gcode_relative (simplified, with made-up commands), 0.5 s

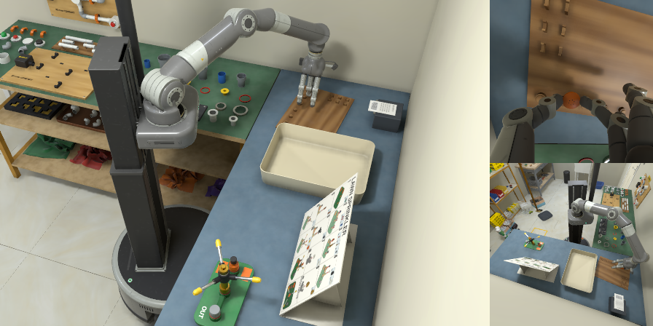R 642 430 69, -1 -4 -100, -32 -95 4, 29, tips 0 -27 176, 30 100 174, 0 25 178, -30 96 175. Base. Camera 337 -1371 1413, 0 70 -71, 100 -1 0

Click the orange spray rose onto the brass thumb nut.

G91 G1 X-30.2 Y-85.0 Z61.2 A0.0 B0.0 C0.0 S13.7
M100 (index) 0.0 -4.1 1.8
M100 (ring) 0.0 -1.0 0.8
